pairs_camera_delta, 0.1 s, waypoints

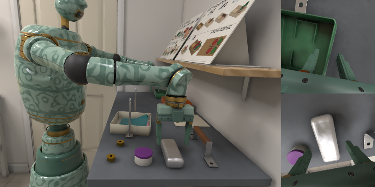R 106 157 571, -4 99 15, 100 3 5, 83. L 121 -19 1419, 22 98 0, -98 22 3, 44. Base. Camera 335, 4 -97 -22

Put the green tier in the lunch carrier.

R: position x=+0 y=+0 z=-1 rotation rx=-0.2 ry=+0.1 rz=-0.2 | L: position x=+1 y=+20 z=+4 rotation rx=-0.3 ry=-3.1 rz=+13.9 | base forward=+0 left=+0 turn_left=+0.0
